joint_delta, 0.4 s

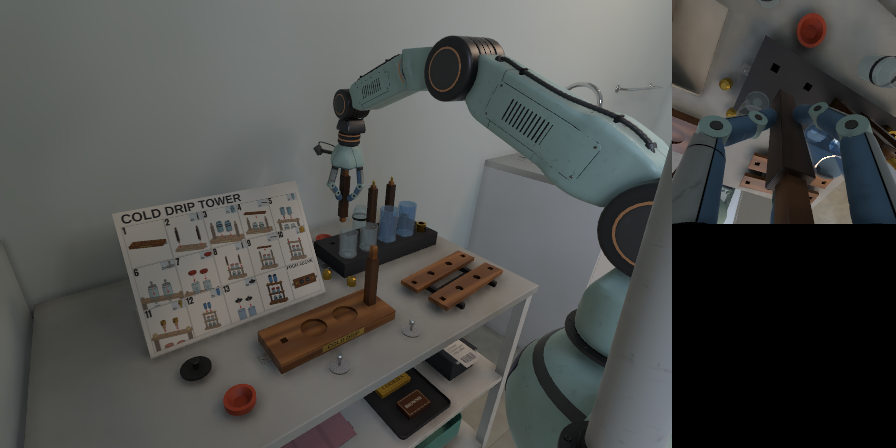R joints 3 55 52 0 64 87, 684 -35 205, 8 0 -100, 0 -100 0, 18, tips 0 -16 145, 17 8 146, -15 7 146. Torso joints 308. Base. Camera -101 547 568, 74 -52 -42, -57 -82 3

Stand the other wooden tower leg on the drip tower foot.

R428397673485435578486t500511495i482492491m518492490
